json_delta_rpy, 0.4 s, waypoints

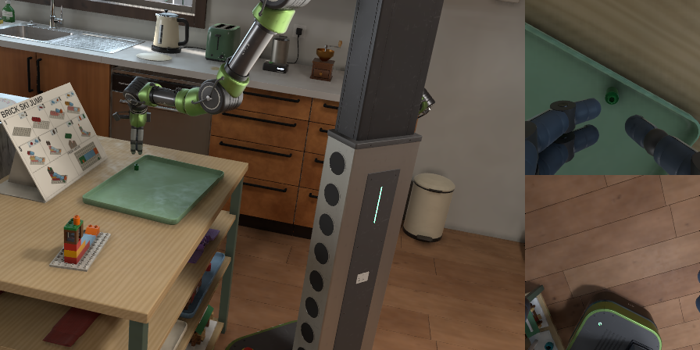R 307 -570 98, 4 -6 -100, -83 -56 0, 126, tips 0 -75 146, 12 74 147, -12 74 147. L 620 384 86, 0 0 -100, 90 -43 0, 19, tips 0 19 145, 12 -18 147, -12 -18 146. Base. Camera -1173 1130 814, 75 -54 -38, -54 -83 12

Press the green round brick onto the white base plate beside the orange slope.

{"right": {"position": {"x": 0.2, "y": 0.1, "z": -0.1}}, "left": {"position": {"x": -0.2, "y": -0.2, "z": -27.6}, "thumb": {"thumb_x": 0.0, "thumb_y": 0.2, "thumb_z": -0.2}, "index": {"index_x": 0.0, "index_y": 0.0, "index_z": 0.1}, "middle": {"middle_x": 0.0, "middle_y": -0.3, "middle_z": 0.1}}}
